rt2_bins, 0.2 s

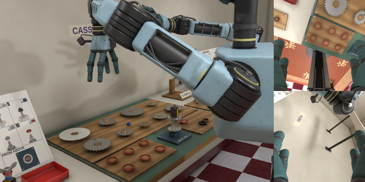R 453 -234 492, 61 79 10, -57 35 75, 112, tips 19 -66 131, 19 66 131, -19 66 131, -19 -66 131. L 503 -3 335, 0 0 -100, 0 -100 0, 112, tips 19 66 131, 19 -66 131, -19 -66 131, -19 66 131. Base. Camera 60 841 530, 35 -90 -27, -94 -35 -4

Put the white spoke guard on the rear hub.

0 159 111 94 140 158 83 0 128 128 128 128 128 128 128 128 128 128 128 128 128 128 128 128 128 128 0 128 128 128 128 128 128 128 128 128 128 128 128 128 128 128
